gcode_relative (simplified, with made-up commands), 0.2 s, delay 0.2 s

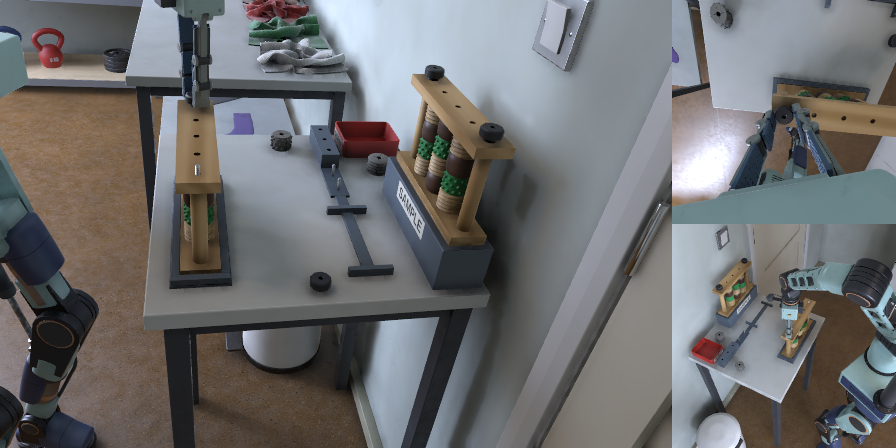R 388 166 191, 0 0 -100, 70 -72 0, 31. Camera 726 -631 541, -9 82 -57, 98 19 11

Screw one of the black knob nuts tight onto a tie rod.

G91 G1 X-0.2 Y-1.1 Z-0.1 A-0.3 B0.0 C-22.8 S24.1
